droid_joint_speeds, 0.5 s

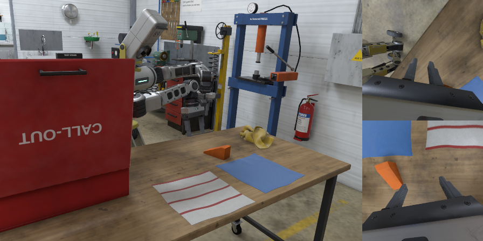R joints 82 27 -76 101 -110 100 84, 477 -92 144, 24 -6 -97, -26 -97 0, 82. L joints 106 63 -103 122 97 -88 -32, 366 245 144, 0 0 -100, 100 0 0, 28. Torso joints 371. Base. Camera 999 -1259 573, -44 85 -28, 88 47 5

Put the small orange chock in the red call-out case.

[0.03, -0.62, -0.14, -0.78, -0.20, -0.21, -0.21, 0.23, 0.00, 0.00, 0.00, 0.00, 0.00, 0.00, 0.00, 0.74, 0.000, 0.000, 0.000, 0.000]
